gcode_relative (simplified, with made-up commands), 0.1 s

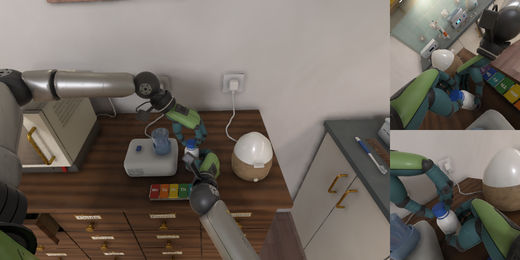R 503 287 973, 2 86 -50, 100 1 4, 38, tips 15 20 124, 21 74 126, 4 73 125, -13 66 122, -28 68 109. L 499 296 1038, 4 -3 -100, -64 77 -5, 22, tips 16 -31 124, 21 -67 125, 3 -68 125, -12 -61 122, -28 -64 109. Camera 204 -111 1531, 46 59 -66, 77 -64 -3

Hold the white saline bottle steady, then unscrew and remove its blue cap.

T1 G91 G1 X0.0 Y0.0 Z0.0 A0.0 B0.0 C0.0 S23.8
T2 G91 G1 X0.3 Y-0.9 Z0.5 A-0.3 B-0.1 C7.8 S6.4
T2 M100 (thumb) -1.0 -1.1 -1.0
